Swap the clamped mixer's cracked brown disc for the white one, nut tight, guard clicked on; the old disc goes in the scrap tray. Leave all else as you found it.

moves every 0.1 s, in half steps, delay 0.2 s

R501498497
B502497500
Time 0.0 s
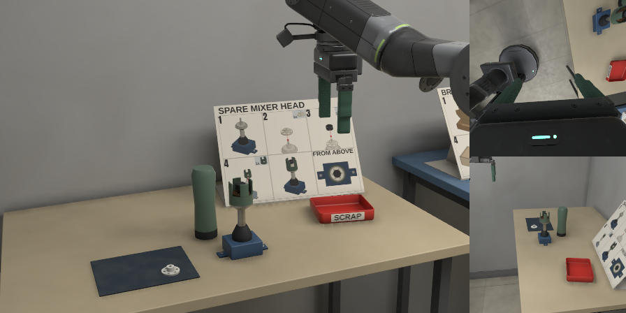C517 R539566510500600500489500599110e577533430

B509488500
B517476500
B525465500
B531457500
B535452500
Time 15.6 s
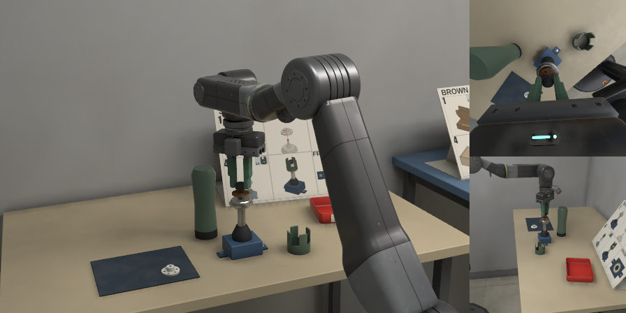C517 R498620580501600500599499486024e531546495

R501498497500392500500
R501498497500392500500
R501500497500390500500
R501500497500390500500
R501500497500392500500
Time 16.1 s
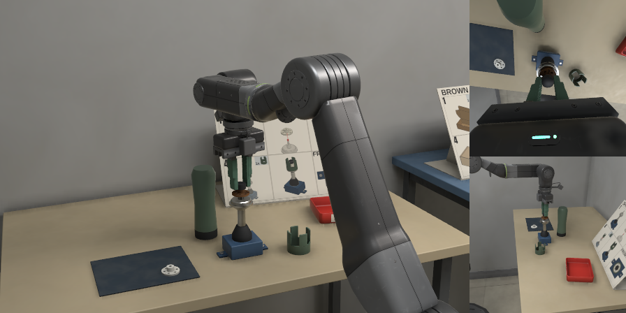C517 R498620580500600500572499569024e531546494

R501500497500392500500
R501500497500390500500
R501500497500390500500
R501500497500390500500
R501500497500392500500
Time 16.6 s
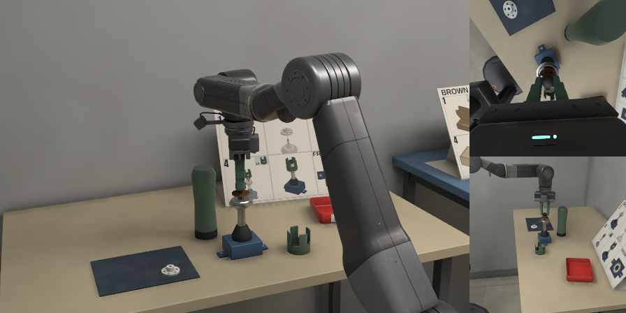C517 R498620580500600501480499598024e531545494

R501500497500392500500
R501500497500390500500
R501500497500390500500
R501500497500392500500
R501500497500416500500
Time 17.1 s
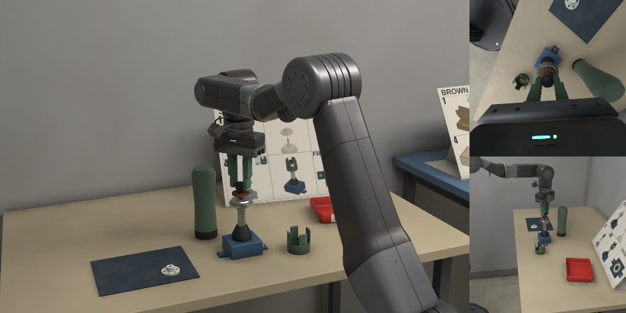C517 R498620580499600500403499526024e531545494

R501500497500458500500
R501500497500488500500
hold
hold
R501500497500500500510
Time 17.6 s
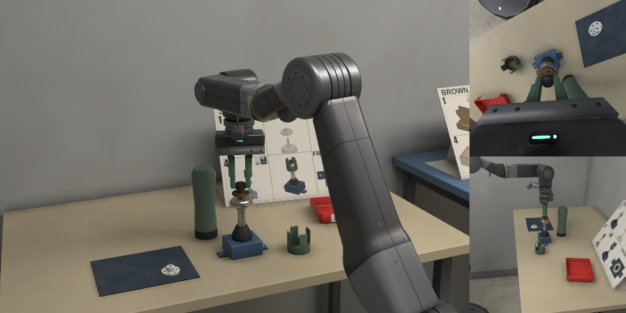C517 R498620580499600500400499497024e531545494

hold
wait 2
R500498500
hold
R499498498500524500500
R501498497500568500500
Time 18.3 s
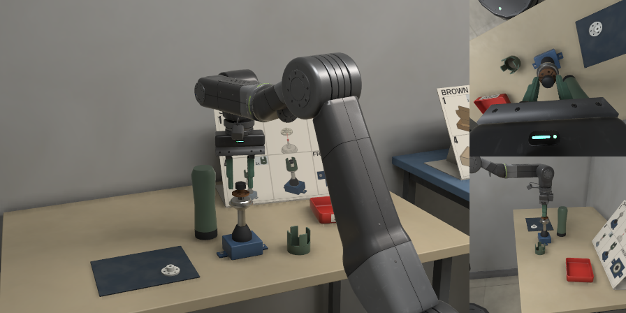C517 R498620580499600500400499497034e531546494

R501498497500598500500
R502498499500608500500
R501498497500608500500
R501498497500608500500
R499498498500610500500
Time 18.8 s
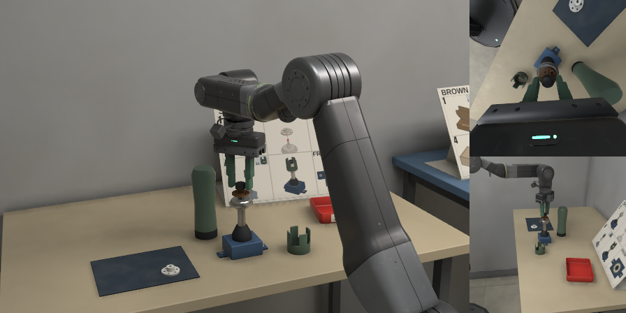C517 R498620580499600500423500564034e531545494

R500500500500610500500
R501500497499608498500
R501498497500608500500
R501498497500610500500
R501498497500610500500
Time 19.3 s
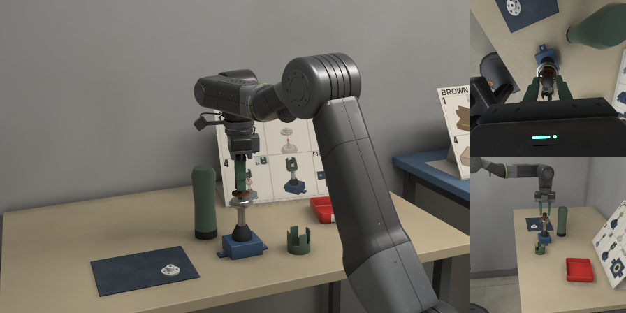C517 R498620580500600500513500599034e531545494

R501500497500608500500
R499498498500608500500
R502498499500608500500
R502498499500610500500
R501498497500610500500
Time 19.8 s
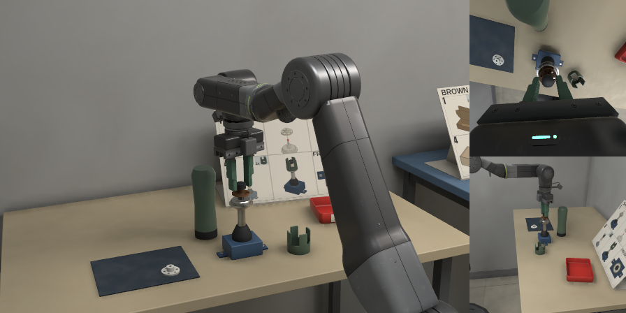C517 R498620580501600500594500533034e531546495

R499498498500608500500
R499500498501608502500
R501500497501610502500
R501498497500610500500
R501498497500608500500
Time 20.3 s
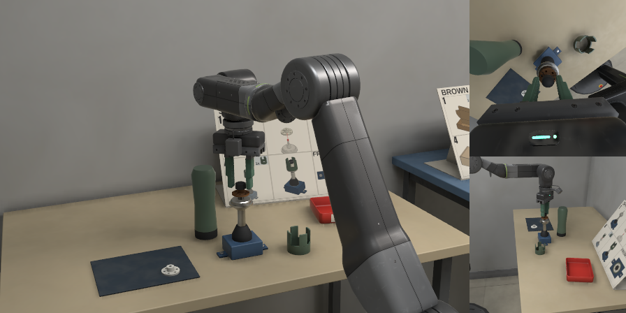C517 R498620580500600500578500438034e531546494

R499498498500608500500
R501498497500608500500
R502500499500608500500
R502498499500610500500
R499498498500586500500
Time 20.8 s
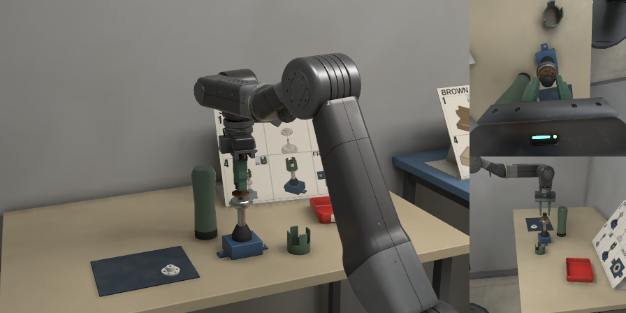C517 R498620580500600499500499400034e531546495

R499498498500542500500
hold
hold
R501498497502500499466
hold
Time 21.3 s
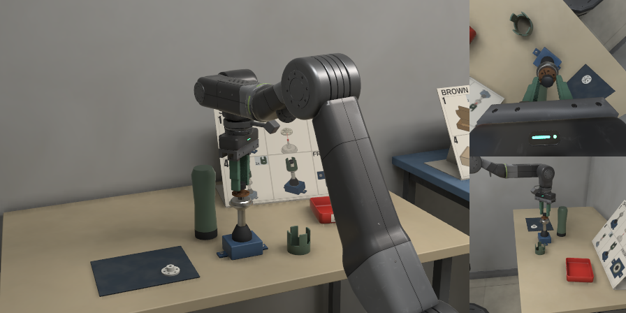C517 R498620580500600499452499412034e531546495

hold
hold
hold
R501500497
R501500497500492500500
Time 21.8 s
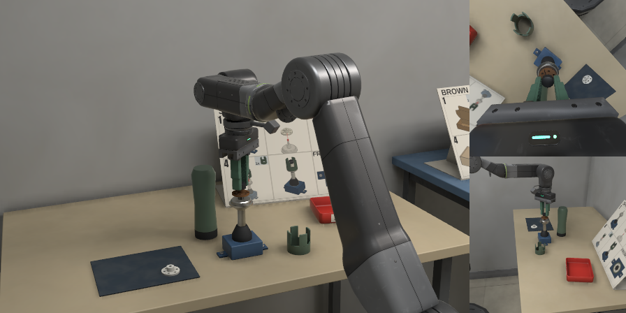C517 R498620580500600500452500412024e531545494

R501500497500454500500
R501500497500416500500
R501500497500396500500
R501500497500392500500
R501500497500390500500
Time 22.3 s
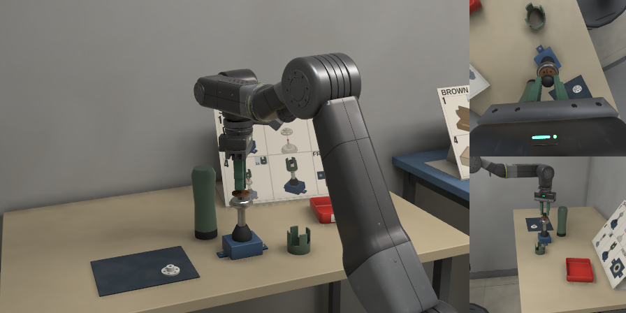C517 R498620580500600500502500400024e531545494

R501500497500390500500
R501500497500390500500
R501500497500392500500
R501500497500392500500
R501500497500390500500
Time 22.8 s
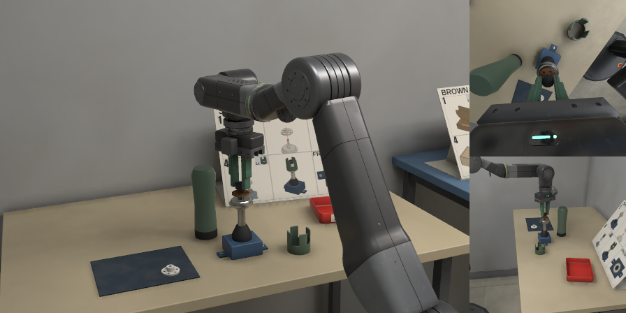C517 R498620580500600500590500457024e531546494

R501500497500390500500
R501500497500392500500
R501500497500392500500
R501498497500390500500
R501498497500390500500
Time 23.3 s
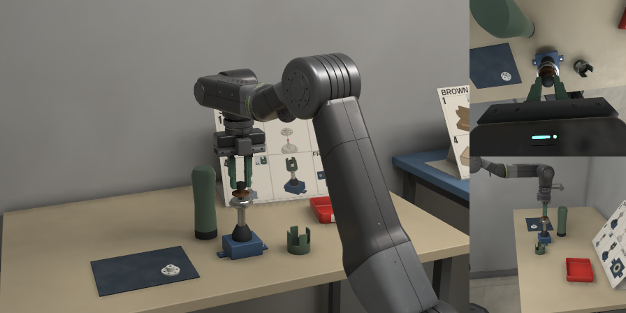C517 R498620580500600500590500545024e531546494

R501498497500392500500
R501498497500392500500
R499498498500390500500
R499498498500390500500
R499498498500390500500
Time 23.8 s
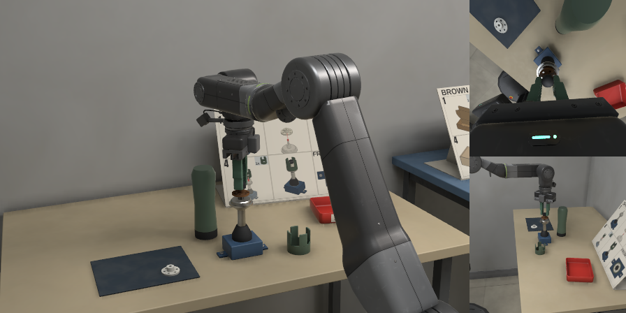C517 R498620580500600500500500600024e531546494

R501498497500392500500
R501498497500392500500
R501498497500390500500
R501498497500390500500
R501498497500392500500
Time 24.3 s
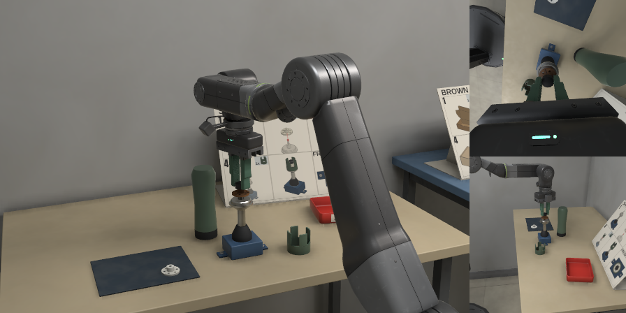C517 R498619580500600500421500561024e531545494

R501498497500398500500
R501498497500436500500
R501498497500476500500
hold
hold
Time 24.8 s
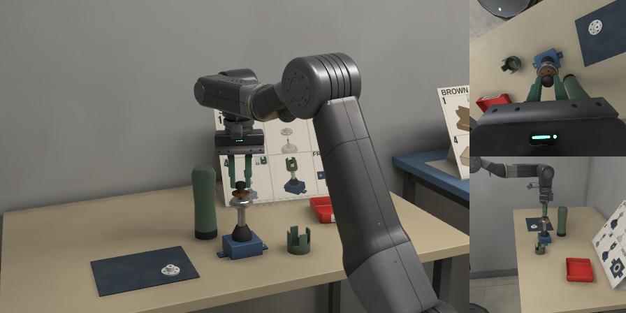C517 R498619580500600500400500497024e531545494

R501498497500500500510
hold
hold
hold
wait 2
R499500498500508500500
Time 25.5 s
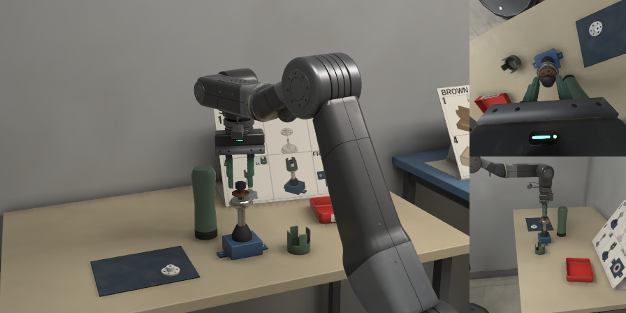C517 R498619580500600500400500497034e531545494

R499500498500546500500
R501498497500584500500
R502498499500604500500
R502498499500608500500
R499500498500610500500
R501498497500610500500
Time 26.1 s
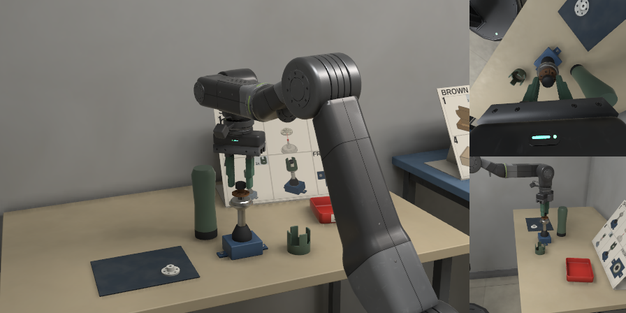C517 R498619580500600500417500556034e531546494

R501498497500608500500
R501498497500608500500
R499498498500610500500
R499498498500610500500
R501500497500608500500
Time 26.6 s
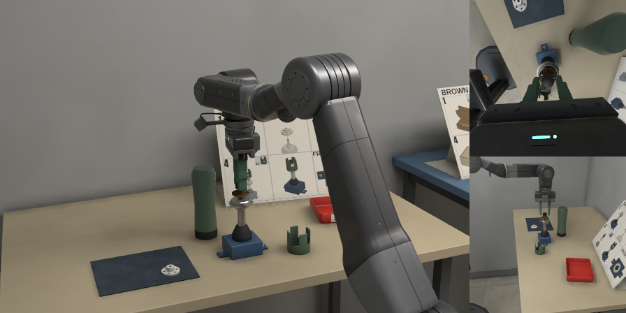C517 R498619580500600500513500599034e531545494

R501500497500608500500
R502498499500608500500
R502498499500610500500
R501498497500610500500
R501498497500608500500
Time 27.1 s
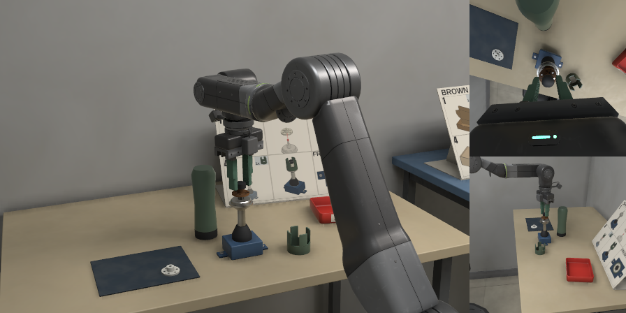C517 R498619580500600500586500551034e531546495

R499498498500608500500
R499500498500610500500
R501500497500610500500
R501498497500608500500
R502498499500608500500
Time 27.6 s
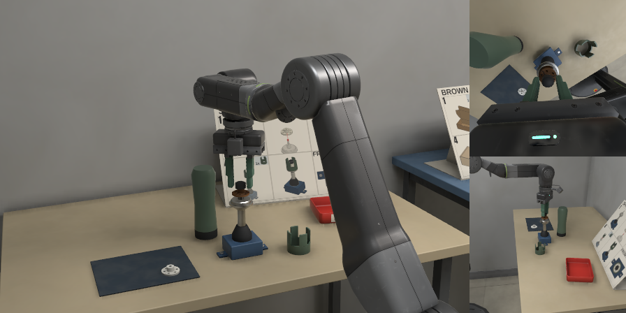C517 R498620580500600499584499446034e531546495

R500498500500608500500
R499498498502608499500
R501498497502610499500
R501498497500610500500
R501498497501602502500
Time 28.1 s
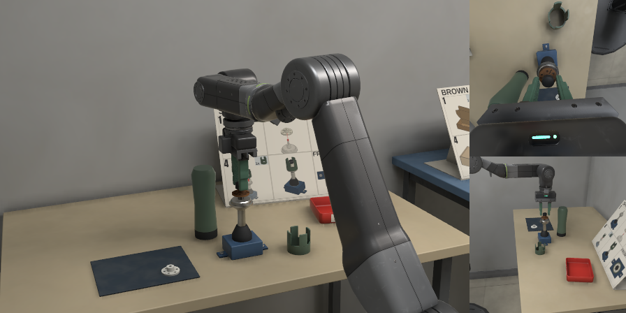C517 R498619580500600500499500400034e531546495

R501498497500564500500
R501498497500524500500
hold
hold
R501498497500498500466
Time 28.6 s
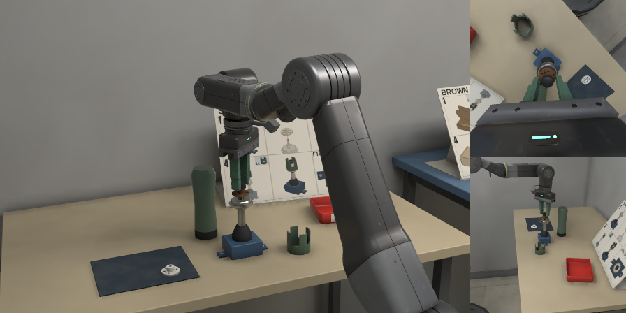C517 R498619580500600499452499412034e531546495

hold
hold
hold
hold
hold
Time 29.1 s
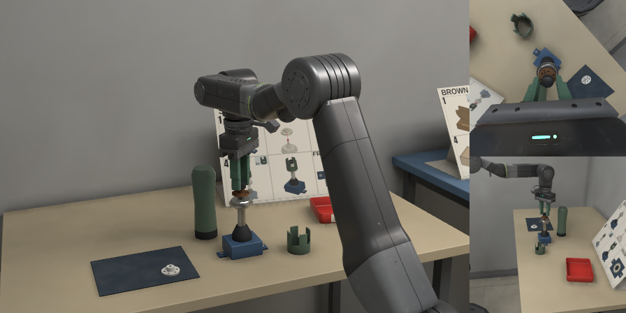C517 R498619580500600499453500412024e531546495

R499498498500494500500
R499498498500456500500
R499498498500414500500
R499498498500394500500
R499498498501392502500
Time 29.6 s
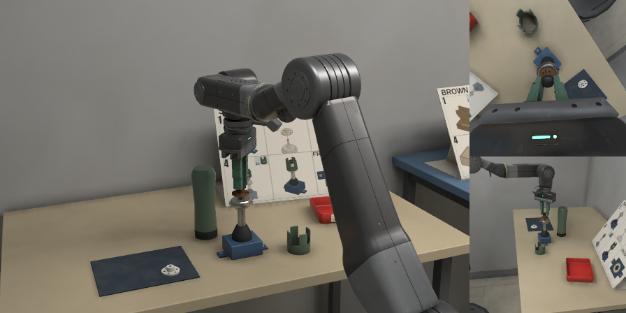C517 R498619580500600499493499400024e531546495

R499498498501392502500
R499498498500392500500
R501498497500390500500
R501498497500390500500
R501498497500392500500
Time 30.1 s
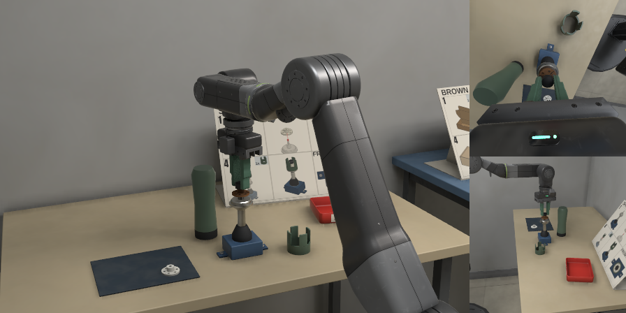C517 R498619580500600500580499440024e531546495

R501498497501392502500
R501498497501390502500
R501498497500390500500
R501498497500390500500
R501498497500392500500
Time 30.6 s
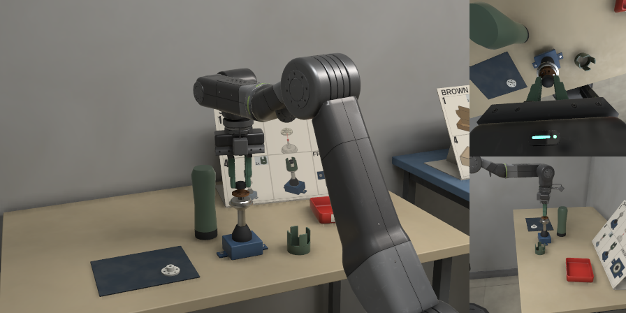C517 R498619580501600500596499526024e531546494

R501498497500392500500
R501498497500390500500
R501498497500390500500
R501498497500392500500
R501498497500392500500
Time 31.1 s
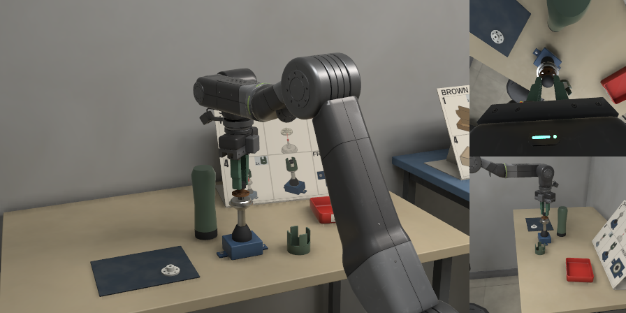C517 R498619580500600501529499596024e531545494

R501498497500390500500
R501498497500390500500
R501498497500392500500
R501498497500392500500
R501498497500390500500
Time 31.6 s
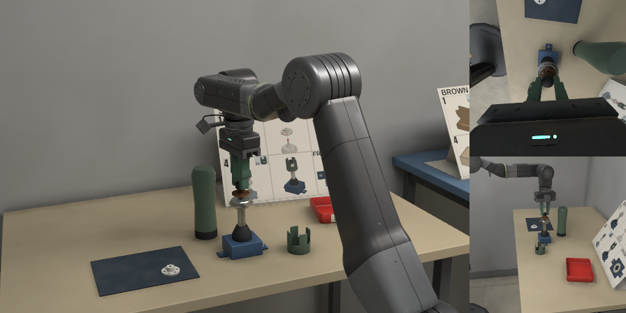C517 R498619580500600500428499569024e531545494

R501498497499390498500
R501498497500398500500
R501498497500436500500
R501498497500476500500
hold
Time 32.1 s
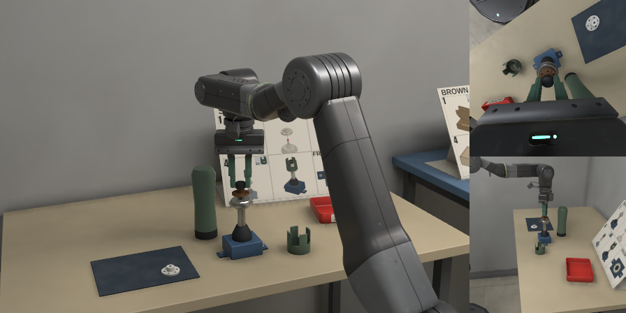C517 R498619580499600500400499497024e531545494

hold
R501498497499500498510
hold
hold
R500498500502500499500
R500498500502508499500
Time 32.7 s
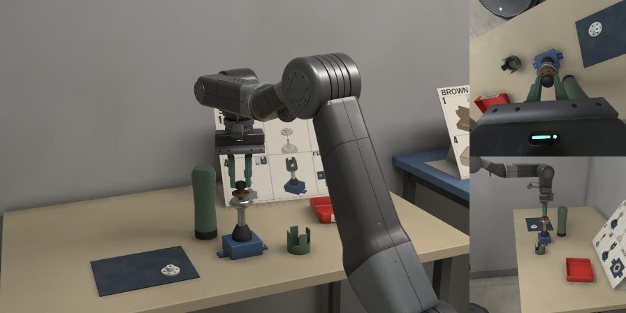C517 R498619580500600499400500497034e531545494

R501498497500546500500
R501498497500584500500
R502498499500604500500
R499500498500608500500
R499500498500610500500
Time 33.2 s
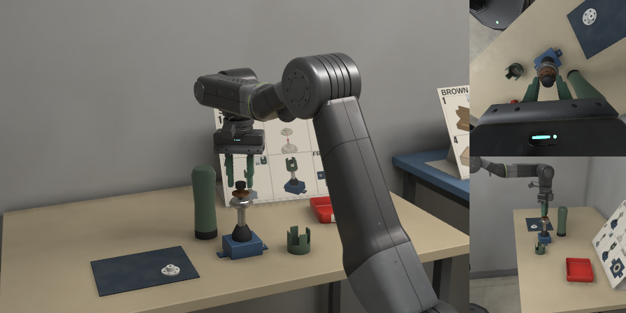C517 R498619580500600500412500547034e531545494

R501498497500610500500
R502498499500608500500
R501498497500608500500
R501500497500610500500
R501498497500610500500
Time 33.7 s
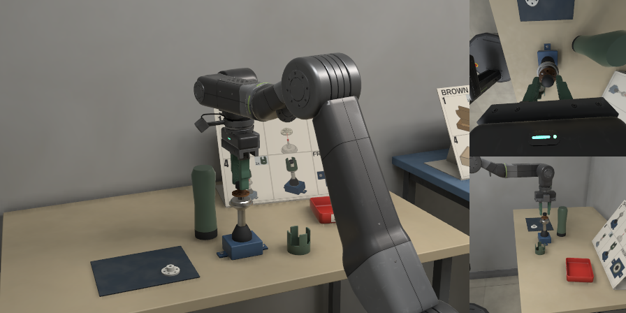C517 R498619580500600500492500600034e531546494

R501498497500608500500
R499498498500608500500
R499498498500608500500
R502498499500610500500
R502498499500610500500
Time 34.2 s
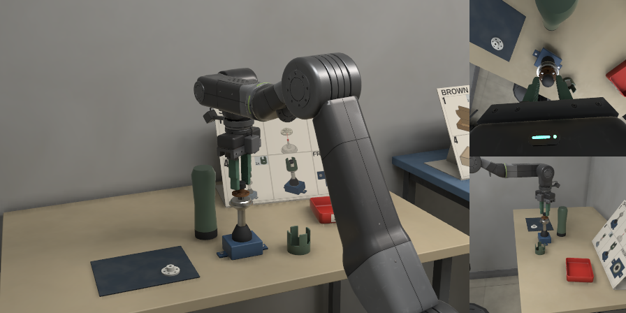C517 R498619580500600500574500568034e531545494

R501500497500608500500
R499500498500608500500
R501498497500610500500
R501498497500610500500
R501498497500608500500
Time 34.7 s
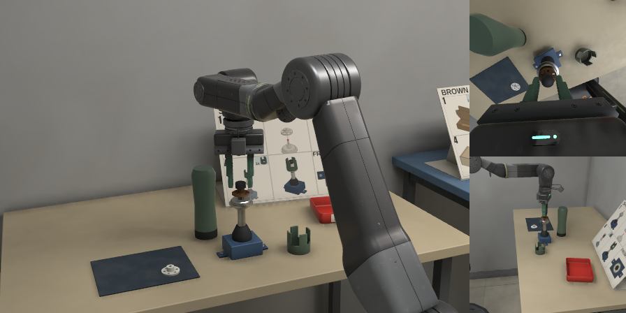C517 R498619580500600500593500464034e531546495

R499498498500608500500
R499498498500608500500
R501498497500608500500
R502498499500610500500
R502498499502610499500
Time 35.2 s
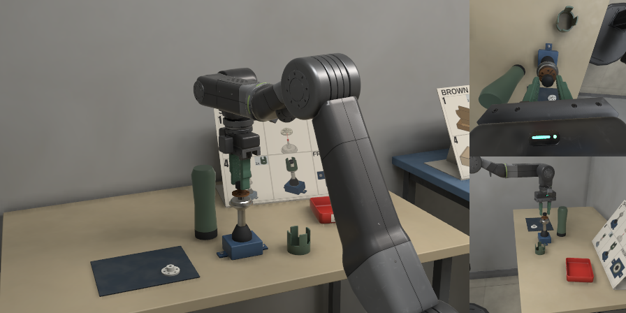C517 R498619580500600499530499405034e531546495

R501500497502602499500
R501498497500564500500
hold
R499500498500504500500
hold
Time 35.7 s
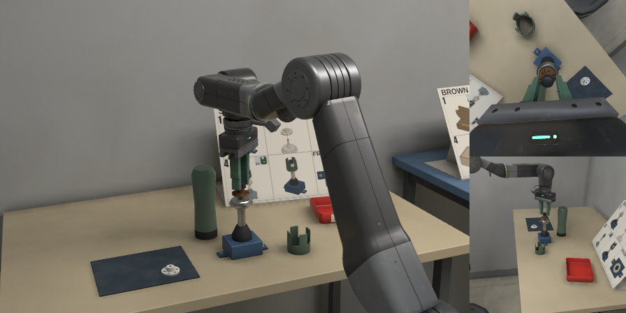C517 R498619580500600499453499412034e531546495

hold
R502498499500498500466
hold
hold
hold
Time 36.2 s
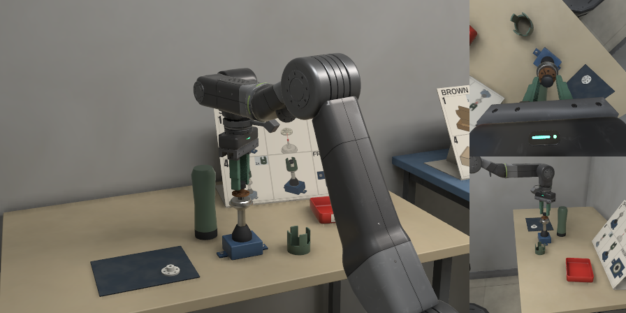C517 R498619580500600499453500412034e531546495

hold
hold
R501498497501494502500
R501498497501456502500
R501498497500414500500
R501498497500394500500
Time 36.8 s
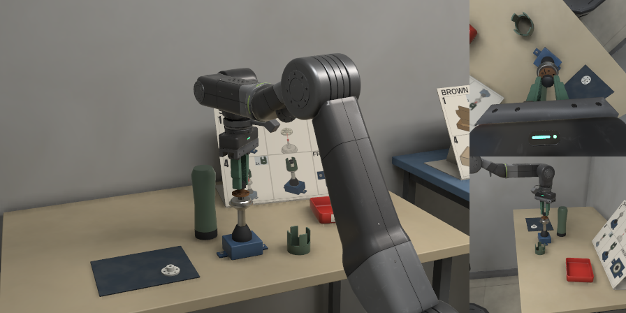C517 R498619580500600499458499409024e531546495

R501498497500392500500
R501498497500392500500
R501498497500392500500
R501498497500390500500
R501498497500390500500
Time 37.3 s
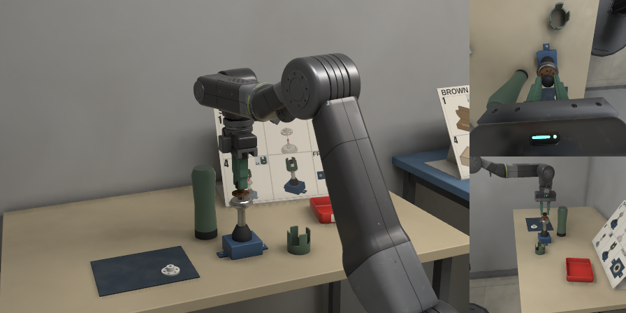C517 R498619580500600499550499414024e531546495

R501498497500392500500
R501498497500392500500
R501498497500390500500
R501498497500390500500
R501498497500392500500
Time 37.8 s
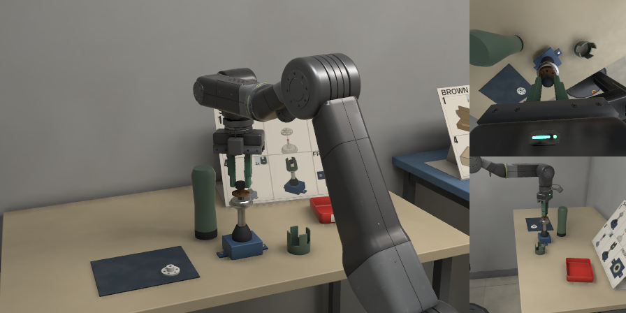C517 R498619580501600500600499496024e531546494

R501498497500392500500
R501498497500390500500
R501498497500390500500
R501498497500390500500
R501498497500392500500
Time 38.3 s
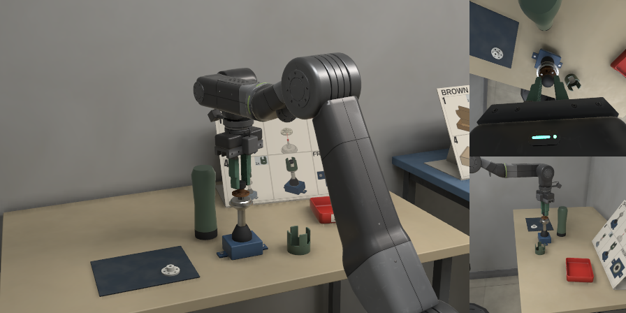C517 R498619580500600500556499583024e531545494

R501498497500392500500
R501498497500390500500
R501498497500390500500
R501498497500392500500
R501498497500392500500
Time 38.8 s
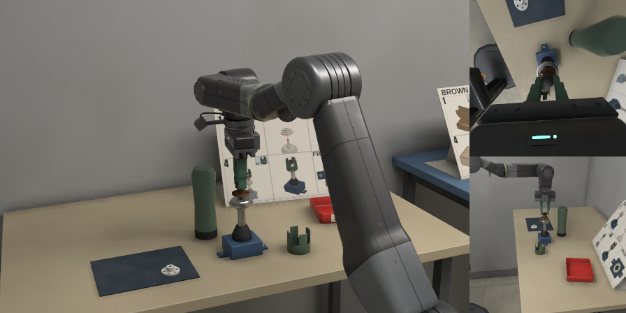C517 R498619580500600501451499587024e531545494

R501498497500390500500
R501496497500390500500
R501496497500398500500
R501498497500436500500
R501498497500476500500
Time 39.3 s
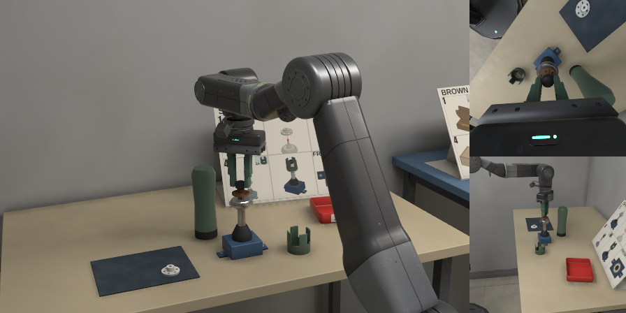C517 R498619580499600500401499516024e531545494

hold
hold
R501498497500500500510
hold
hold
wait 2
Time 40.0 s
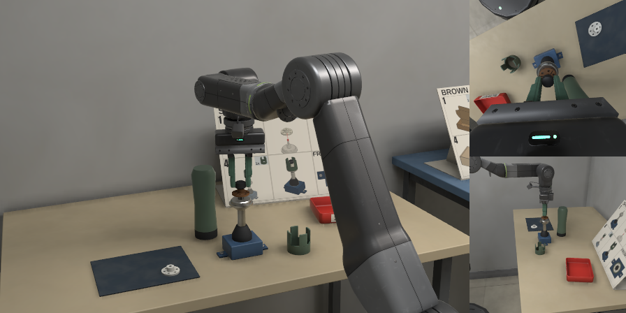C517 R498619580499600500400499496024e531545494

hold
R499498498500508500500
R499498498500546500500
R502498499500586500500
R502498499500604500500
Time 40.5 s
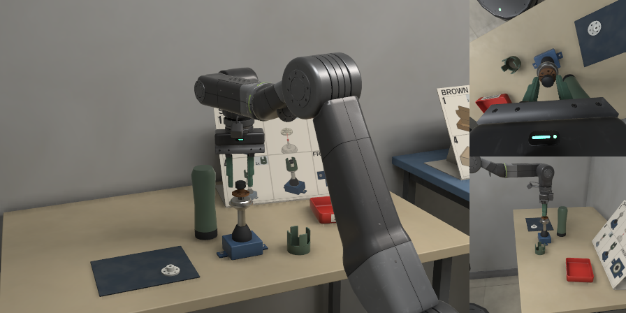C517 R498619580499600500402499519034e531545494

R501498497500608500500
R499498498500608500500
R499498498500608500500
R501500497499610498500
R501500497500610500500
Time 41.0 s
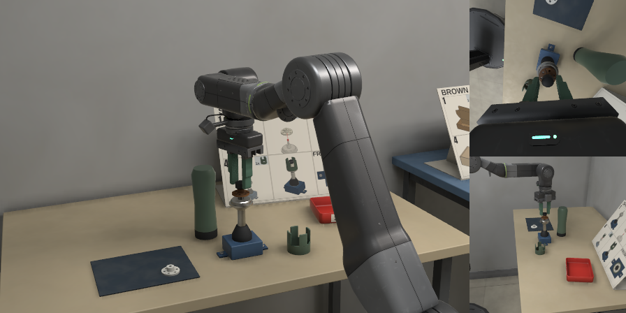C517 R498619580500600500463500593034e531545494

R501498497500608500500
R501498497500608500500
R502498499500610500500
R500500500500610500500
R501498497500608500500
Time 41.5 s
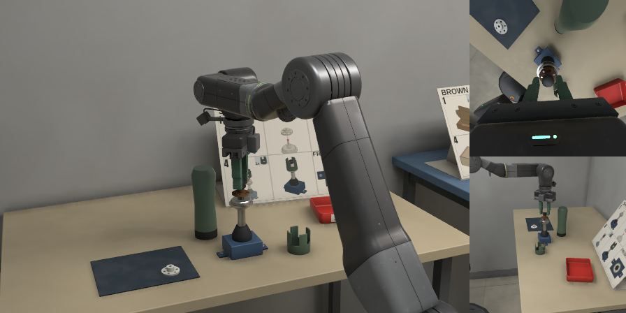C517 R498619580500600500559500581034e531545494

R501498497500608500500
R501498497500610500500
R499500498500610500500
R499498498500608500500
R501498497500608500500
